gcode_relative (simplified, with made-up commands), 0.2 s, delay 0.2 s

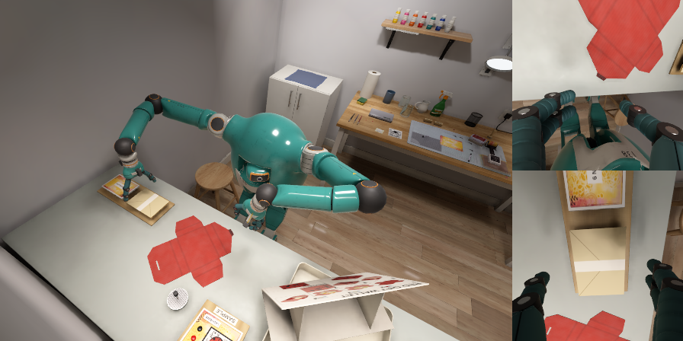R 434 -425 122, 2 1 -100, -100 1 -2, 126, tips 0 -75 146, 12 74 147, -12 74 147. L 351 89 172, -7 -35 -93, 7 -94 34, 59, tips 0 38 145, 12 -38 147, -12 -37 147. Base. Camera 857 366 981, -66 -32 -68, -50 86 7

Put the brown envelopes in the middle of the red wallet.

T1 G91 G1 X-1.3 Y9.1 Z-25.3 A0.0 B0.0 C0.0 S121.1
T1 M100 (thumb) 0.0 5.6 2.6
T1 M100 (index) 0.0 -3.7 2.4
T1 M100 (middle) 0.0 -4.8 2.5
T2 G91 G1 X0.0 Y0.0 Z0.0 A0.0 B0.0 C0.0 S59.0
